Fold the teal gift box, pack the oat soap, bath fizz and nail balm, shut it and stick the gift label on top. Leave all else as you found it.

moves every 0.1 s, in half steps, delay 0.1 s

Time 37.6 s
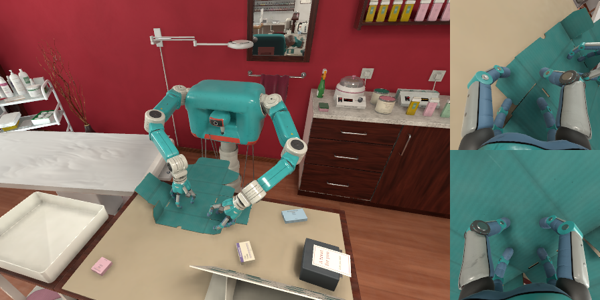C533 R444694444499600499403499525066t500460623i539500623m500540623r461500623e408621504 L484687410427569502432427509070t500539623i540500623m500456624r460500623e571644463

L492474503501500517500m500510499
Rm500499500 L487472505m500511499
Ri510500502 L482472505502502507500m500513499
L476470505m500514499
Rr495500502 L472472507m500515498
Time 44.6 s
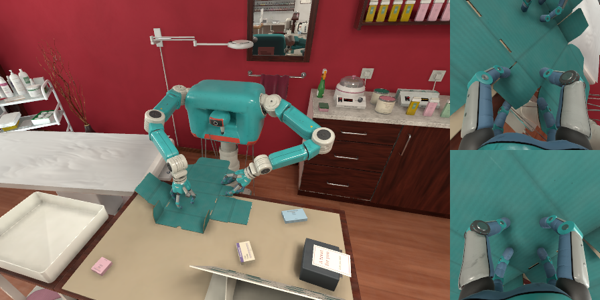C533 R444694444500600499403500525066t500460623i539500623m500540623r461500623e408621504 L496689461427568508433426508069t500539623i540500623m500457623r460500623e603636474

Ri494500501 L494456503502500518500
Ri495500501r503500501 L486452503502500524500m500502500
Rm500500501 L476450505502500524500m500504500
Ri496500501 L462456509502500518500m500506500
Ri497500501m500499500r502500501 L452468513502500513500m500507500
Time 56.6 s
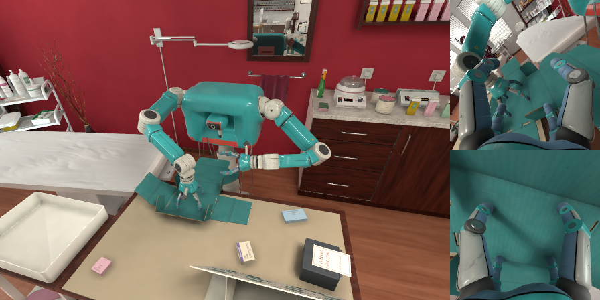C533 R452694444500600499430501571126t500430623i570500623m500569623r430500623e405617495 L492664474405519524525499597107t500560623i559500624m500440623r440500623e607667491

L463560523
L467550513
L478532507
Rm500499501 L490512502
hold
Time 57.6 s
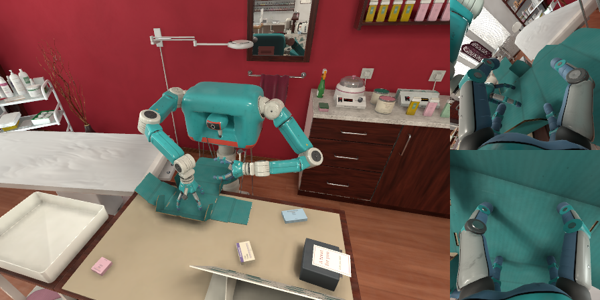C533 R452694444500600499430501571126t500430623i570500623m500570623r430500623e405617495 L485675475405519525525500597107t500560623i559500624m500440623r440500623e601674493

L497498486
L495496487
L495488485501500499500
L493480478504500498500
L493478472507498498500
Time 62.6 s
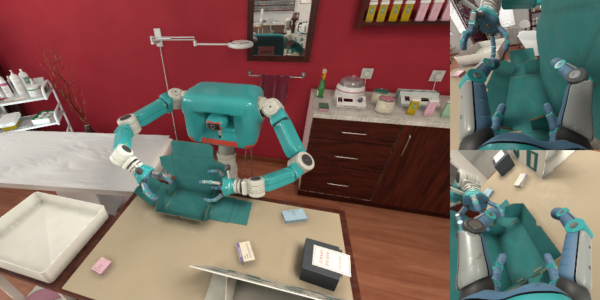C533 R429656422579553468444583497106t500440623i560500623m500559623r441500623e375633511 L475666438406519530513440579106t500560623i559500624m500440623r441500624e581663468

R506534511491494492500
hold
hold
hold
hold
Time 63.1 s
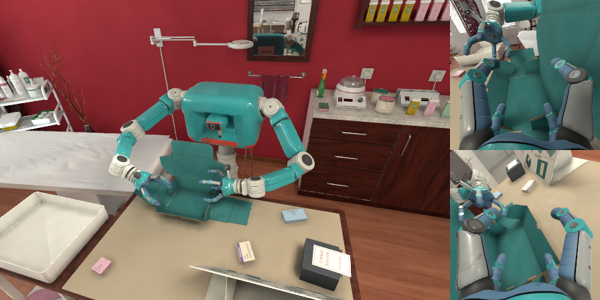C533 R429662423583546468448585490107t500440623i560500623m500560623r441500623e375637512 L475666438406519530513440579106t500560623i559500624m500440623r441500624e581663468

R502504510499498501500
R505508518
R507510522497498503500
R506508520
R505504513497500500500
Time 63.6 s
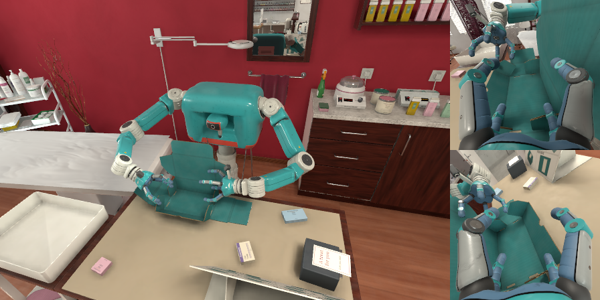C533 R430664427582547468447584488106t500440623i560500623m500559623r441500623e372639515 L475666438406519530513440579106t500560623i559500624m500440623r441500624e581663468

R505504510 Lr490500497
R507504525493496502500
R512504543487492505500m500503499
R512508555485490505500m500505499
R515512557485488505500m500506499 Lm500499500
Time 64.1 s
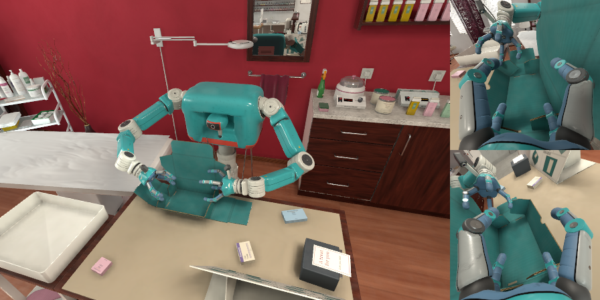C533 R432664435582547468445580477102t500440623i560500623m500555624r441500623e367640521 L475666438406519529513440579106t500560623i559500624m500441623r441500624e581663468

R514518556483488506500m500508498
R512522552485490505500
R512526549485490505500m500510498e480512533 Lr489500497
R509526544486490503500 L500508500499498501500
R505520527493494502500m500511498 L504510498506494500500
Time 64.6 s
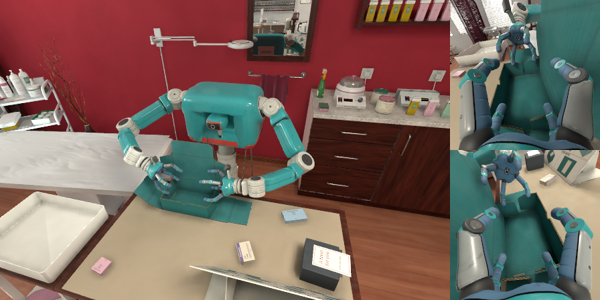C533 R436668448582547468443571459103t500440623i560500623m500556624r441500623e360642531 L475666438406519529513440579106t500560623i559500624m500440623r441500623e581663468

Rm500511498 L507514495514490499500
Rm500511497 L504520496518490498500
Rm500511497 L500522497518494495500
Rm500511497 L499520499511498497500
Lr488500496
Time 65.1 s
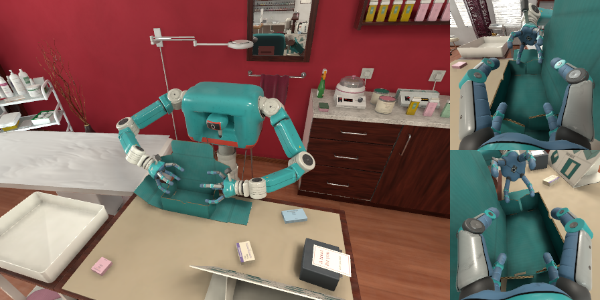C533 R436668449582547467443570457105t500440623i560500623m500558624r441500623e360643531 L475667436405517525507430571101t500560623i559500624m500445624r441500624e582664469

Rm500511497 Lm500495499
Lm500494498
Lm500493498
R499506501t500506500i493500500m500499499r506500500 Lm500492498
R497484494508502497500t500512499i487500500m500490499r513500500 Lm500491498r487500496
R488458486510504495500t500511500i487500500m500489500r513500500 Lm500490498
R472426474510504495500t500508500i487500500m500488500r512500500 Lm500489498
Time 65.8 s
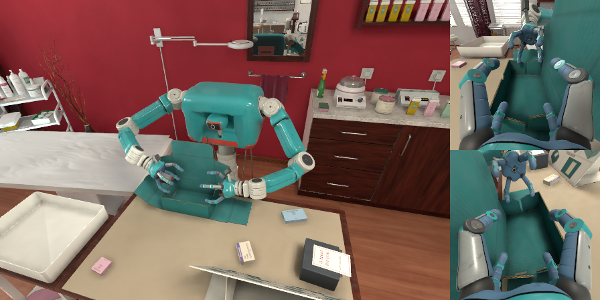C533 R435664447582547468443572460088t500450623i549500623m500551623r451500623e360640530 L475667436405517525507430571101t500560623i559500624m500445624r441500623e582664469

R452426478507502498500t500504500i494500500m500489500r505500500 Lm500488498r487500497
R427456503500498506500t500504500i495500500m500495500r505500500 Lm500488498
R408492529493494513500t500506500i496500500m500495500r504500500 Lm500488497r487500497
R400510544489490517500t500499500i495500500m500495500r505500500 Lm500488497
R404516548489488517500t500508499i482500497m500481497r518500497 Lm500488497
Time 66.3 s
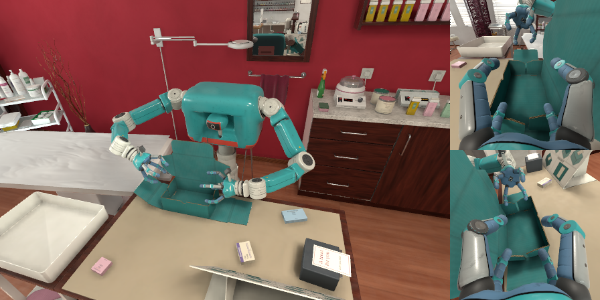C533 R415655451579553470439567457071t500457623i541500623m500541623r459500623e354634537 L475667437405517525507430571104t500560623i559500624m500442624r440500623e582664469

R404522545489490517500t500504500i499500500m500499500r501500500
R405528541491492516500
R408540535498496514500 Lm500488496
R415556527503500514500
R429570521505504518500e492498523
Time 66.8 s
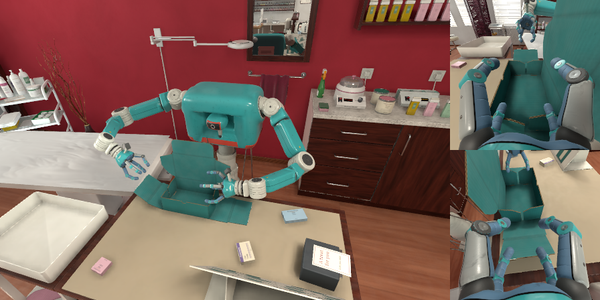C533 R392664461573561471434556450065t500461623i538500623m500538623r461500623e349633549 L475667437405517525507430572105t500560623i559500624m500441624r440500623e582664469

R447584516509506522500 Lm500488496
R476594508511508524500
R499590501509506522500 Lm500488496r489500496
R506550500506504514500 Lr489500496
Rt500499500 Lr489500497
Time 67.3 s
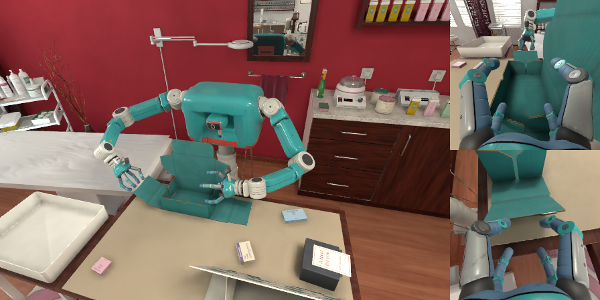C533 R383687464559576473422546458065t500461623i539500623m500539623r461500623e350636550 L475667437405517525507430572105t500560623i559500624m500441623r440500623e582664469

R501498499 Lm500487496r489500497
hold
Ri502500501 L501520501504500498500r490500497
R487496502502498504500
R465490508506494514500
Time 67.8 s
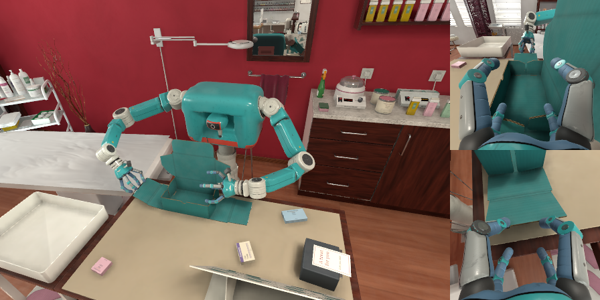C533 R382687464557577473421545458066t500460623i540500623m500539623r461500623e350635550 L475667437405517525506430571105t500560623i559500624m500441623r439500623e582664469

R461496510511492524500 Lm500486497
R480508504513494531500i500500499 Lr491500498
R508518497511498526500
R534516490508500515500
R542510490499502499500 Lm500488496
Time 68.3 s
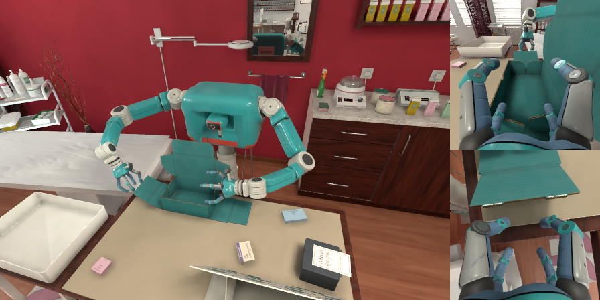C533 R381690464541590483414531459066t500460623i540500623m500539623r460500623e350632545 L475667437405517525506430571106t500560623i559500624m500440624r439500623e582663469

R539498490491506481500 Lr492500498
R536492490487506469500
R539490487487504467500 Lm500488495
R552492480487502469500 Lr493500498
R568496473488498472500
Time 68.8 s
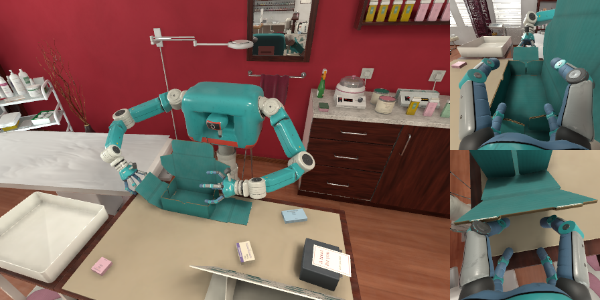C533 R392688461560575473422547458066t500460623i540500623m500539623r460500623e351638547 L475667437405517525506431572105t500560623i559500624m500441623r439500623e582663469

R578498471488496472500
R577498476487496469500 L503522503r494500498
R563490482486496468500
R548474487485494467500
R539462490486492465500
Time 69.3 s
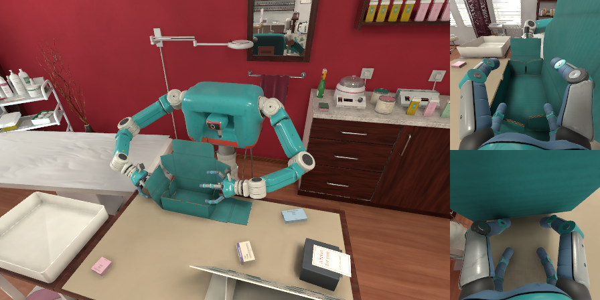C533 R411684455582548468443562446064t500462623i540500623m500539623r460500623e357650544 L475667437405517525506430572105t500560623i559500624m500441623r440500623e582664469

R542454490487490467500
R552452485492488473500 Lm500486497r493500499
R567458480497486483500
R560470482497488492500t500498500
R531486490t500498500
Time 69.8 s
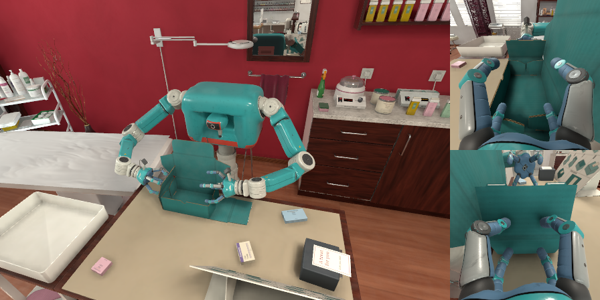C533 R425674451592531475460567437066t500460623i540500622m500539623r460500623e363656537 L475667437405517525506430571106t500560623i559500624m500441624r440500624e582664469

R507498498500498500500t500499500i500500501 Lr493500498
Rt500501500
R504500498t500501500 Lm500487495
hold
Rm500501501
R507500498505500513500e491476492
